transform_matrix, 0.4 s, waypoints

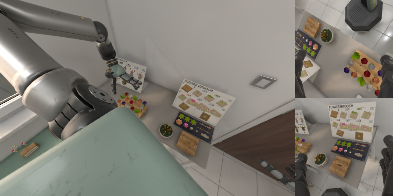R 474 -236 442, 55 71 -44, 68 -69 -24, 126, tips 0 -75 145, 23 74 147, 0 74 147, -23 74 147. L 259 444 439, -4 -52 -85, -64 67 -38, 126, tips 0 76 145, 23 -101 131, 0 -74 147, -23 -101 131. Base. Head 49 52. Camera 101 57 867, 40 46 -79, 76 -65 0
right matrix: 0.477 0.683 0.553 0.474 0.167 -0.688 0.706 -0.236 0.863 -0.245 -0.443 0.442; gripper: 0.126; thumb: 0.000 -0.075 0.145; index: 0.023 0.074 0.147; middle: 0.000 0.074 0.147; ring: -0.023 0.074 0.147
left matrix: -0.771 -0.636 -0.036 0.259 -0.529 0.671 -0.519 0.444 0.354 -0.381 -0.854 0.439; gripper: 0.126; thumb: 0.000 0.076 0.145; index: 0.023 -0.101 0.131; middle: 0.000 -0.074 0.147; ring: -0.023 -0.101 0.131
base: 0.000 0.000 0.000
head: 0.857 0.908

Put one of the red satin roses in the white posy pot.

right matrix: 0.477 0.683 0.553 0.474 0.166 -0.688 0.706 -0.236 0.863 -0.244 -0.442 0.442
left matrix: -0.805 -0.592 -0.035 0.263 -0.496 0.706 -0.505 0.451 0.324 -0.389 -0.862 0.427; gripper: 0.123; thumb: 0.000 0.070 0.145; index: 0.023 -0.103 0.129; middle: 0.000 -0.069 0.147; ring: -0.023 -0.103 0.129
head: 0.855 0.906
